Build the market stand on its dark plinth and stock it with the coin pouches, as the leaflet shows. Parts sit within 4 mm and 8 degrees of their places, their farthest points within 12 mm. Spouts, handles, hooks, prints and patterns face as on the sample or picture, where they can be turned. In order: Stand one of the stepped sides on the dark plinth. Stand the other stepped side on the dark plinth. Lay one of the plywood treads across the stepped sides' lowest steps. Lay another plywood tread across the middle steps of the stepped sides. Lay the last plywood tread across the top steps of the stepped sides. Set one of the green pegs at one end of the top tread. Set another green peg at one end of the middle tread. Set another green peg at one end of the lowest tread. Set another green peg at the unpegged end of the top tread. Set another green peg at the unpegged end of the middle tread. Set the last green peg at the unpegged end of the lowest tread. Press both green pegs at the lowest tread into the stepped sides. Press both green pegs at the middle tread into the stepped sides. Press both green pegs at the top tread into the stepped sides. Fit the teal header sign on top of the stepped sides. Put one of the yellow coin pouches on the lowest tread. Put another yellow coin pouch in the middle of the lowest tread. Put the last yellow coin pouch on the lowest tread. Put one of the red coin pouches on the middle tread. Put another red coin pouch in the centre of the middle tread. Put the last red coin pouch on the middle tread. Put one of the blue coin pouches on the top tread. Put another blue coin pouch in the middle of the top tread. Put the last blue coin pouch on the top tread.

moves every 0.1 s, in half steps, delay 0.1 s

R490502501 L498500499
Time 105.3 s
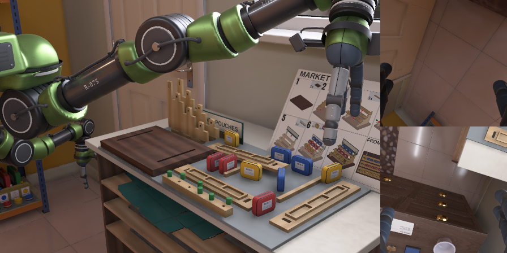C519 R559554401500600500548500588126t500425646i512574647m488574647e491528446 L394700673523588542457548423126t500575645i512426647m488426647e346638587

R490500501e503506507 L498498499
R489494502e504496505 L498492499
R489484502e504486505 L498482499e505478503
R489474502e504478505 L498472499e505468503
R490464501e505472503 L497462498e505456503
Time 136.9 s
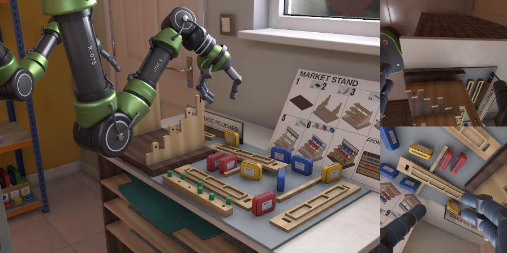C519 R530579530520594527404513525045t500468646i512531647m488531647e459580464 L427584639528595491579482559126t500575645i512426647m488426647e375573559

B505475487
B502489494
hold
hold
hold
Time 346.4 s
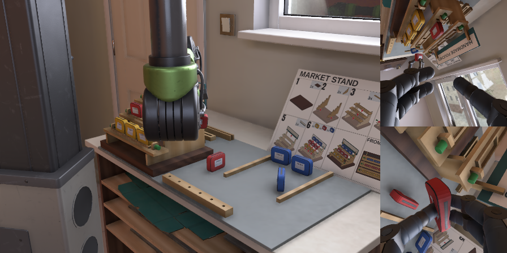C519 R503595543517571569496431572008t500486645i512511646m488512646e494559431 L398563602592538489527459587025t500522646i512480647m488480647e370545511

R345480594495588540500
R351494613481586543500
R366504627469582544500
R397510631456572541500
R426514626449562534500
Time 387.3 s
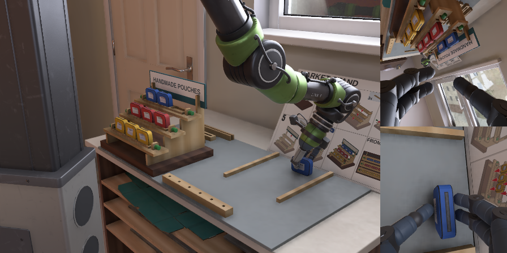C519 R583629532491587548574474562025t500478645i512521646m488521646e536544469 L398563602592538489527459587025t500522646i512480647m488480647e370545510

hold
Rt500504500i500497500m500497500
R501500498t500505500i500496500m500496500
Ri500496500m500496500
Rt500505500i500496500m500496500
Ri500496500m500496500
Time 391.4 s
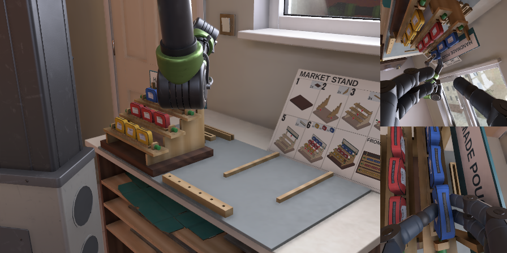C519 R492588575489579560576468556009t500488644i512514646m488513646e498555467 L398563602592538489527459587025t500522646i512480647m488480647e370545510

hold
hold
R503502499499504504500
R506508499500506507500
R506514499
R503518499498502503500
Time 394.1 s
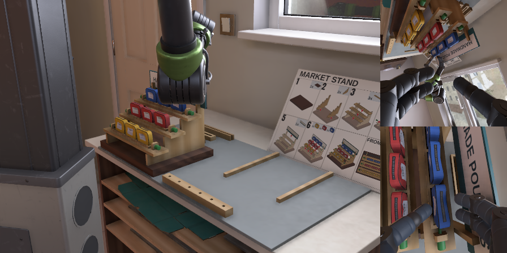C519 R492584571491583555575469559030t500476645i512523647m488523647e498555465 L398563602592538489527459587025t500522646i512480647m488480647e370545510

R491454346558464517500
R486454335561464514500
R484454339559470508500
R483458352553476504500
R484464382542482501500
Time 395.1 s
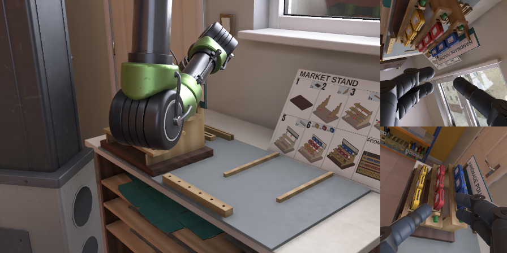C519 R487570530464542583560443555030t500476645i512523647m488523647e484556416 L398563602592538489527459587025t500522646i512480647m488480647e370545511

hold
hold
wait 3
R499502497
hold
hold
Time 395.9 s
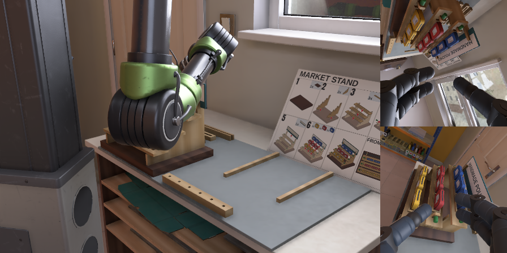C519 R487570530463542583560443555030t500476645i512523647m488523647e484556416 L398563602592538489527459587025t500522646i512480647m488480647e370545511

hold
hold
hold
hold
hold
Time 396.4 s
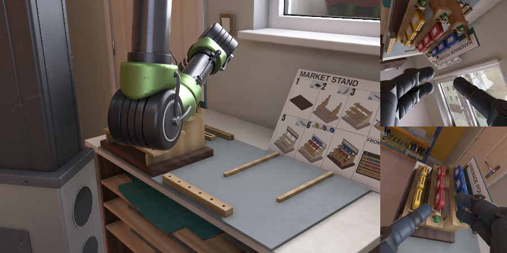C519 R487570529463542583560443555030t500476645i512523647m488523647e484556416 L398563602592538489527459587025t500522646i512480647m488480647e370545511

hold
hold
hold
hold
hold
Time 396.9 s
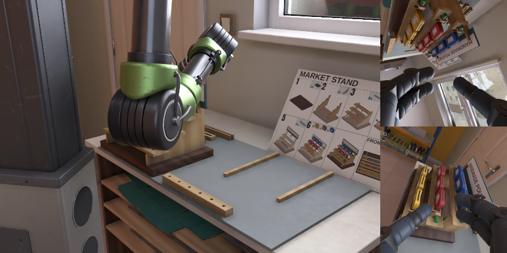C519 R487571530463542583560443555030t500476645i512523647m488523647e484556416 L398563602592538489527459587025t500522646i512480647m488480647e370545511

done
